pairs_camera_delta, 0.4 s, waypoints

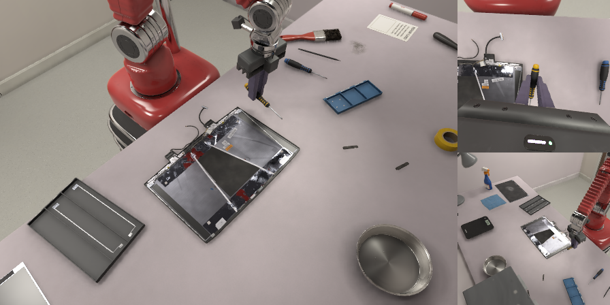R 79 -173 923, -4 50 86, 76 -54 35, 17. Camera 720, -6 -58 -82

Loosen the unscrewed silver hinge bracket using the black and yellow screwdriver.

position x=+77 y=-92 z=+72 rotation rx=-3.7 ry=+10.4 rz=+7.9 grip=-17
